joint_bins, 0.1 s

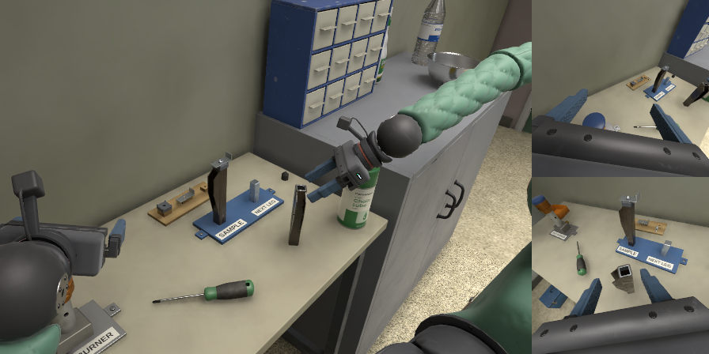R joints 125 45 -111 143 -114 41 61, 533 11 175, 44 61 -66, 81 -58 0, 68. L joints -11 62 57 138 -88 73 0, 498 493 285, 84 -38 -39, -46 -88 -13, 110. Torso joints 486. Camera -11 545 674, 68 -50 -54, -56 -83 7

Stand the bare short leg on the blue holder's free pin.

124 125 126 126 122 126 130 158 128 128 128 128 128 128 128 255 128
